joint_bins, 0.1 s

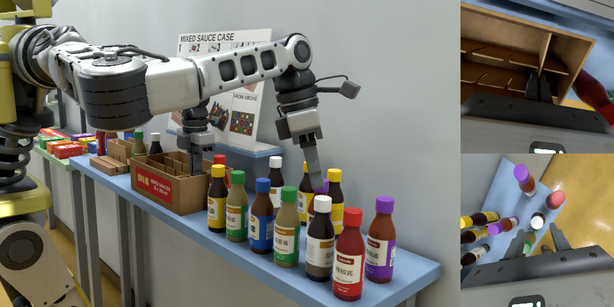R joints 130 104 -120 101 -108 89 -136, 336 -578 187, 18 -19 -97, -71 -70 0, 50. L joints 88 -12 -107 71 -86 74 -97, 388 -133 78, 0 0 -100, -1 -100 0, 4. Torso joints 429. Base. Camera -213 -1031 390, 61 76 -23, 78 -62 0

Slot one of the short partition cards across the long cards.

128 128 128 128 128 128 128 115 128 128 128 128 128 128 128 46 128 128 128 128
